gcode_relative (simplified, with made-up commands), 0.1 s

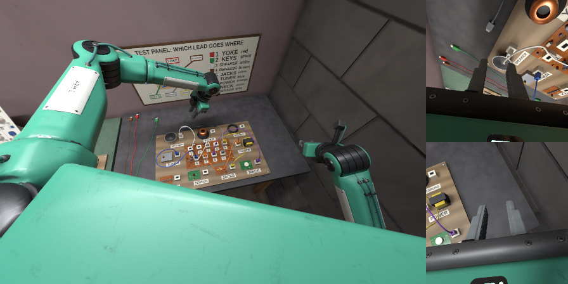R 499 -303 239, 70 0 -71, 10 -99 10, 30. L 624 229 176, -8 48 -87, -79 -56 -24, 30. Base. Camera 123 13 737, 52 11 -85, 20 -98 0

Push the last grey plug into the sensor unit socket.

T2 G91 G1 X7.0 Y9.0 Z-22.2 A1.9 B4.3 C-3.9 S29.8
